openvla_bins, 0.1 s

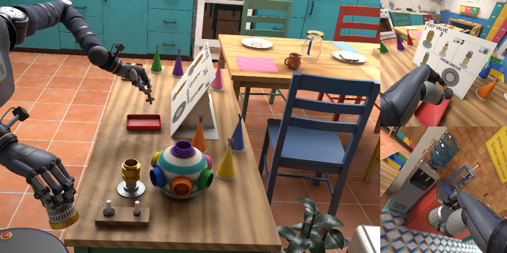R -270 147 794, 26 92 29, 91 -14 -38, 41, tips 14 20 124, 21 76 126, 5 76 125, -12 71 122, -28 73 110. L -166 -140 1520, 53 85 4, -56 38 -74, 0, tips 15 -36 124, 16 -58 125, 7 -45 63, -10 -43 56, -22 -42 51. Base. Camera 1615, 7 -86 -50

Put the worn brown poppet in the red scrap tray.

128 128 128 128 128 128 70 128 128 128 128 128 128 128 128 128 128 128 128 128 128 128 127 138 137 127 125 125 0 128 128 128 128 128 128 128 128 128 128 128 128 128 128 128 128 128 128
